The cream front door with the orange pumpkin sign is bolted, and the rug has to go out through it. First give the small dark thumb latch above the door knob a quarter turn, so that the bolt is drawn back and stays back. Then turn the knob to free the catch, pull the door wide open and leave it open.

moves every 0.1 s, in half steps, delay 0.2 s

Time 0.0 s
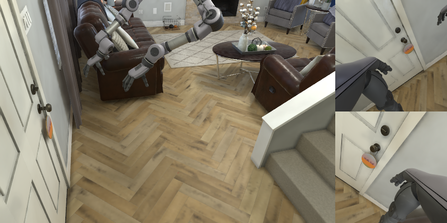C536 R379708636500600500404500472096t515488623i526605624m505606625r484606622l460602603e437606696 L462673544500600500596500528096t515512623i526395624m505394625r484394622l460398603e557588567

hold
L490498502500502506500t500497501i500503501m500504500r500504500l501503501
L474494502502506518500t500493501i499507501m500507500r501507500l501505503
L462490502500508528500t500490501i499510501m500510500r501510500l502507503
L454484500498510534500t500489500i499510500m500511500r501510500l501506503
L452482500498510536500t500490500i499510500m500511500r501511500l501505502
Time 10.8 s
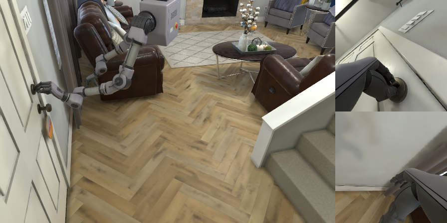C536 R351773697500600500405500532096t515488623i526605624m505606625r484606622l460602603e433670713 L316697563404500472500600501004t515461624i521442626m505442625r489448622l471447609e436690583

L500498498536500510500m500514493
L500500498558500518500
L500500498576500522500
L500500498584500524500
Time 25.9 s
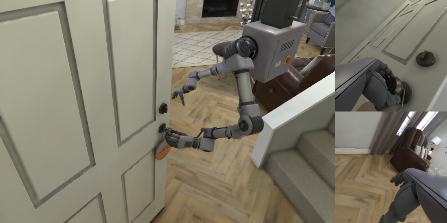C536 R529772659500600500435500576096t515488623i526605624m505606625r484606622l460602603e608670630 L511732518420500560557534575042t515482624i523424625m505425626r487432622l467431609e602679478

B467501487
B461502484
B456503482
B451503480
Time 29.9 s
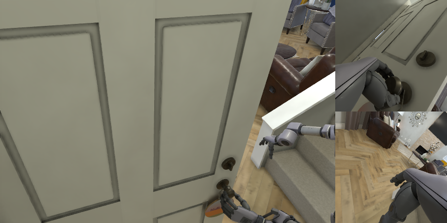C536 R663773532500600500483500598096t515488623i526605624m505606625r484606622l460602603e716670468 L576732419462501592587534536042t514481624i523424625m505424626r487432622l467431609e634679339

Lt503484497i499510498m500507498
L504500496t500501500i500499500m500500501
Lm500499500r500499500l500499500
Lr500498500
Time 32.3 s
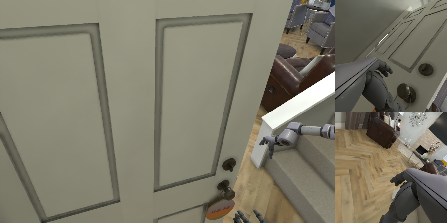C536 R663773532500600500483500598096t515488623i526605624m505606625r484606622l460602603e716670468 L591732397462501592587534536084t515503624i525404625m505403625r485404621l462405607e648672330

hold
hold
hold
hold
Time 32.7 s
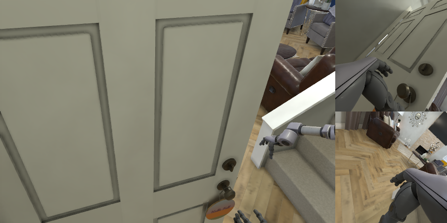C536 R663773532500600500483500598096t515488623i526605624m505606625r484606622l460602603e716670468 L591732397462501592587534536084t515503624i525404625m505403625r485404621l462405607e648672330

done
